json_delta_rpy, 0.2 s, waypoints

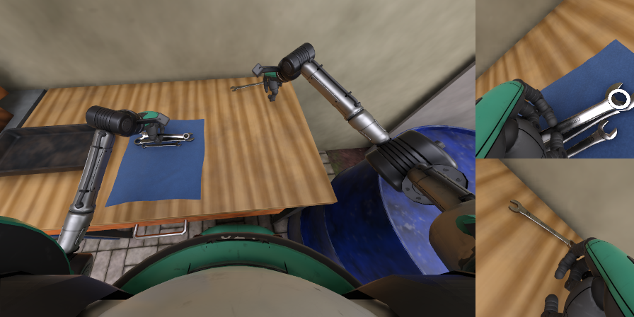R 643 -122 852, 0 -1 -100, 98 21 0, 12, tips 17 28 107, 18 66 108, 6 43 74, -10 40 66, -22 39 60. L 466 272 822, -1 -1 -100, -100 -8 1, 3, tips 17 -33 107, 19 -55 108, 7 -45 62, -10 -43 56, -22 -42 51. Base. Head 0 54. Camera 121 0 1284, 48 0 -88, 0 -100 0

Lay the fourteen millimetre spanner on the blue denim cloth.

{"right": {"position": {"x": 0.0, "y": 0.1, "z": 0.0}, "thumb": {"thumb_x": 0.0, "thumb_y": -0.2, "thumb_z": 0.0}, "index": {"index_x": 0.0, "index_y": 0.1, "index_z": 0.0}, "middle": {"middle_x": 0.0, "middle_y": -0.2, "middle_z": -0.5}, "ring": {"ring_x": -0.1, "ring_y": -0.4, "ring_z": -0.3}, "little": {"little_x": 0.7, "little_y": 0.1, "little_z": -0.5}}, "left": {"position": {"x": -3.8, "y": 0.0, "z": -6.4}, "rotation": {"roll": 0.0, "pitch": 0.1, "yaw": 0.0}, "grip": 0.00, "thumb": {"thumb_x": -0.2, "thumb_y": -3.5, "thumb_z": -3.6}, "index": {"index_x": 0.6, "index_y": 3.8, "index_z": -1.4}, "middle": {"middle_x": 0.0, "middle_y": 0.0, "middle_z": -0.1}, "ring": {"ring_x": -0.2, "ring_y": -0.3, "ring_z": 0.4}, "little": {"little_x": 0.2, "little_y": 0.0, "little_z": 0.0}}, "base": {"forward": 0.1, "left": 0.2, "turn_left": 0.0}}
